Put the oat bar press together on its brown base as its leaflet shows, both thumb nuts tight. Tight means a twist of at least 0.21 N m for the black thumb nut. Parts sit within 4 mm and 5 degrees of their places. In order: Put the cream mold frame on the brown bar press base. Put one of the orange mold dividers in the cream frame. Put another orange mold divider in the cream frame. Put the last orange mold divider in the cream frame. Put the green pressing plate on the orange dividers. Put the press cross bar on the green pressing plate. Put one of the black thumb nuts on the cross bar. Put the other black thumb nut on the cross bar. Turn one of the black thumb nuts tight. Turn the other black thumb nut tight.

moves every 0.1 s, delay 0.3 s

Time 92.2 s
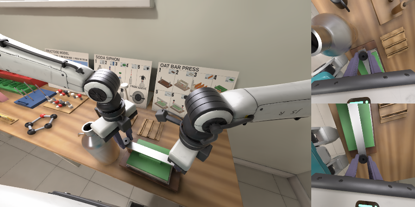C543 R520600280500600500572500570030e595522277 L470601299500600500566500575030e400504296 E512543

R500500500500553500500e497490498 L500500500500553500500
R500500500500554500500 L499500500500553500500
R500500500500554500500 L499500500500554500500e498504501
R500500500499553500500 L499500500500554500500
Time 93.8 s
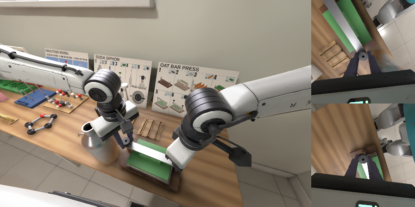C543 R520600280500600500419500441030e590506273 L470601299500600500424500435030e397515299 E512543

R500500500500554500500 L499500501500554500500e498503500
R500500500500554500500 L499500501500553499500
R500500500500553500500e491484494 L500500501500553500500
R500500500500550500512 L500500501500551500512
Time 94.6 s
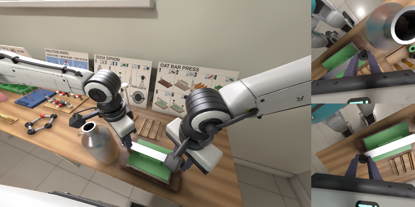C543 R520600280500600500443500582030e584495269 L470601299500600500436500577030e396519299 E512543

L500500499500500500500
hold
L500500500
hold
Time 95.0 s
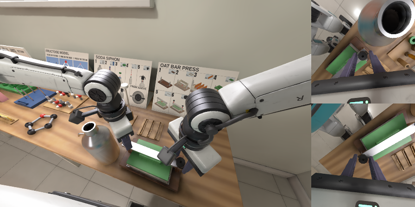C543 R520600280500600500452500587042e583493269 L470601299500600500444500583042e396519299 E512543

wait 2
R500500500500478500500 L500500500500478500500
R500500500500457500500 L500500500500456500500
R500500500500450500500 L500500500500450500500e501495499
R500500500500449500500 L500500500500449500500
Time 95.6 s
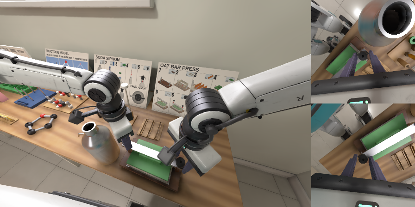C543 R520600280500600500447500585042e583493269 L470601299500600500440500580042e396519299 E512543

R500500500500449500500 L500500500500449500500
R500500500500449500500e506511503 L500500500500449500500e502495499
R500500500500449500500 L500500500500449500500
R500500500500449500500 L500500500500449500500
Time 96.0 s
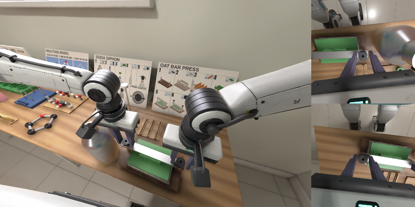C543 R520600280500600500403500524042e587499271 L469601299500600500401500516042e396517299 E512543

R500501500500449501500 L500500500500449500500e501493499
R500501500500449500500 L500500500500449500500
R500500500500449500500e503508503 L500500500500449500500
R499500500500449500500 L500500500500449500500
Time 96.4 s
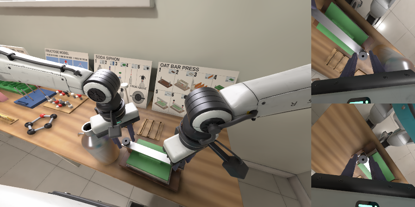C543 R520600280500600500414500449042e590505273 L469601299500600500419500441042e396516299 E512543

R500500500500449500500 L500500500500449500500
R501500500500449500500 L500500500500449500500e502494499
R500500500500449500500 L500500500499449500500
R500500500500449500500e502507501 L500500500500449500500
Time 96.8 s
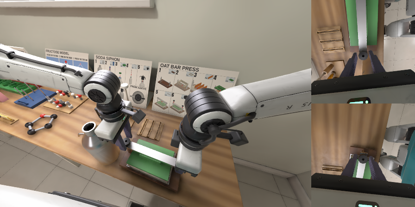C543 R520601280500600500476500403042e591509274 L470601299500600501484501401042e397514298 E512543

R500500500500449500500 L500500500500449500500e501493498
R500500500500449500500 L500499499500449500500
R500500500500449500500 L500500500500449500500
R500500500500449500500 L500500500500449500500e502494499
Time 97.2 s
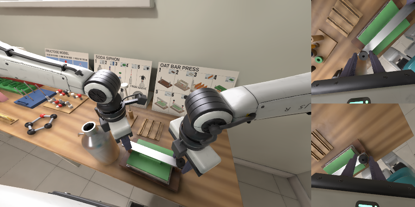C543 R520600280500600500551500414042e593513275 L469601299500600500559501419042e398511298 E512543

R500500500500449500500 L500500500500449500500
R500500500500449500500e500504501 L500500500500449499500e502493497
R500500500500449500500 L500500500500449499500
R500500500500449500500 L500500500500449500500
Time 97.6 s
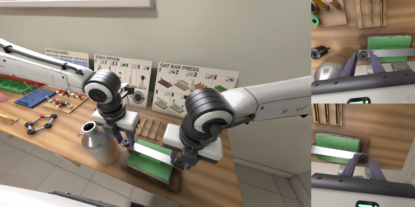C543 R520600280500600500597500476042e594517276 L469601299499600500599501484042e399509297 E512543

R500500500500449500500 L501500500499449500500e503493499
R500500500501449500500 L500500500500449500500
R500500500501449500500 L500500500500449500500
R500501500500453499478e499503501 L500500500500453500477e502494498
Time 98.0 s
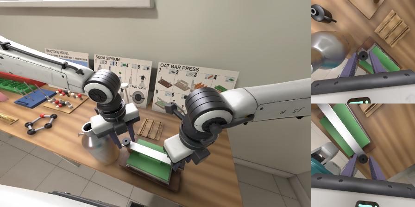C543 R520600280500600499586500551042e595520276 L470601299500600500581500559042e400506297 E512543

R500500501500475500500 L500500500500475500500
R500500500500501500500 L500500500500501500500
R500500500500527500500 L500500500500527500500
R500500500500546500500 L500500500500545500500e497505501
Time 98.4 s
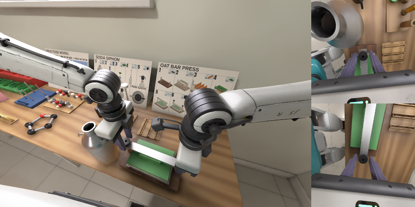C543 R520600280500600500532500595040e595523277 L469601299500600500524500597042e401503296 E512543

R500500500500553500500 L500500500500552500500
R500500500500553500500e498491499 L500500500500554500500
R500500500500553500500 L500500500500554500500
R500500500500554500500 L500500500500553500500e497506501
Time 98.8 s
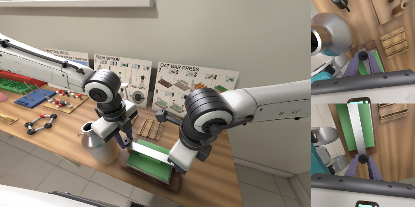C543 R520600280500600500572500570031e595522277 L470601299500600500565500576030e400504296 E512543

R500500500500554500500 L500500500500553500500
R500500500500553500500e498491498 L499500500500554500500
R500500500500553500500 L499500500500554500500e497505501
R500500500500554500500 L499500500500554500500
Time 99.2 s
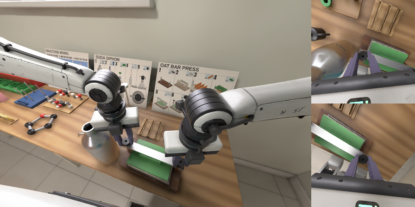C543 R520600280500600500600500495031e594519276 L470601299500600500600500504030e399507297 E512543

R500500500500554500500 L499500500500553500500
R500500500500553500500 L499500500500553500500e497504500
R500500500500553500500e499489497 L499500500500554500500
R500500500500554500500 L499500500500554500500
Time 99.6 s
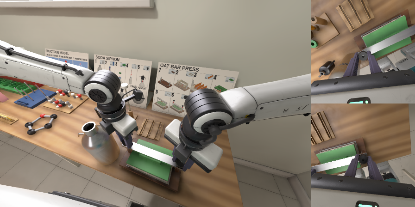C543 R520601280500600500564500423031e593515275 L470601299500600500570500429030e398511298 E512543

R500500500500554500500 L499500500500553500500
R500500500500553500500 L499500500500553500500e500505501
R500500500500553500500 L499500500500554500500
R500500500500554500500e496488496 L499500501500554500500e499503501
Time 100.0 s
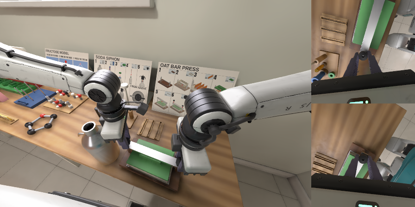C543 R520600280500600500488500401031e592511275 L470601299500600500496500400030e397513298 E512543

R500500500500554500500 L499500501500553500500
R500500500500554500500 L499500501501553500500
R500500500500553500500e495487496 L499500501501554500500e499503501
R500500500500553500500 L499500501501554500500
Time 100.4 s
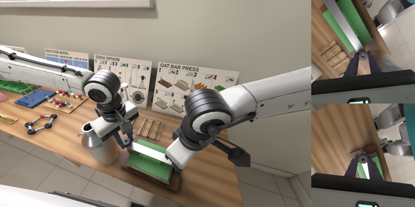C543 R520601280500600500419500442031e590507274 L470601299500600500424500435030e397515299 E512543

R500500500500554500500 L499500501501553500500
R500500500500554500500 L499500501500553500500e499503500
R500500500500553500500e492485494 L499500501500554500500
R500500500500550500511 L500500501501551500512
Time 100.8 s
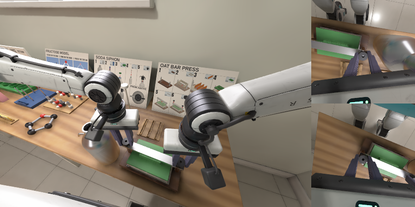C543 R520601280500600500402500519031e588502272 L470601299500600500401500511030e396517299 E512543

R500500500500535500500 L500500501501535500500
R500500500500518500500 L500500501500518500500
R500500500500507500500 L500500500500507500500
hold
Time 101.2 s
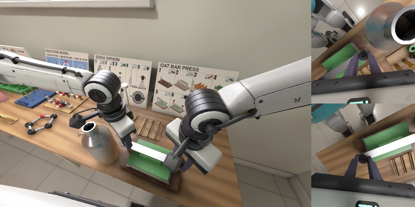C543 R520601280500600500443500582032e585496270 L470601299500600500436500577034e396519299 E512543

hold
hold
hold
hold
R500500500500478500500 L500500500500478500500e501496499
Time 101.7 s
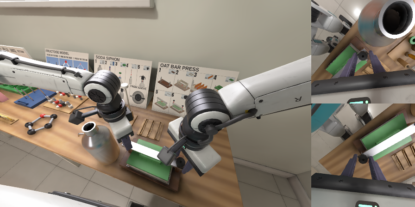C543 R520601280500600500451500587042e584495269 L470601299500600500444500583042e396519299 E512543

R500500500500457500500 L500500500500457500500
R500500500500450500500 L500500500500450500500
R500500500500449500500e507511504 L500500500500449500500e501495500
R500500500500449501500 L500500500500449500500
R500500500500449501500 L500500500500449500500
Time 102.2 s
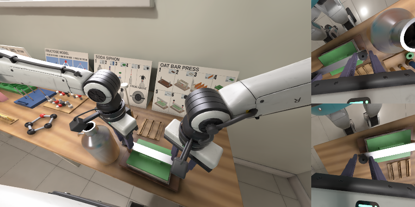C543 R520600280500600500420500560042e585497270 L469601299500600500415500553042e396518299 E512543

R500500500500449500500 L500500500500448500500e500494499
R500500500501449500500 L500500500500448500500
R500500500500449500500 L500500500500449500500
R500500500500449500500e503508503 L500500500500449500500e501496499
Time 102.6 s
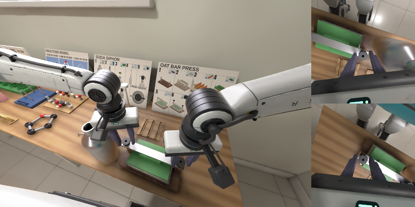C543 R520600280500600500401500486042e589503272 L469601299500600500403500477042e396517299 E512543

R500500500500449500500 L500500500500449500500
R500500500500449500500 L500500499500449500500e501494499
R500500500500449500500 L500500500500449500500
R500500500500449500500 L500500500500449500500
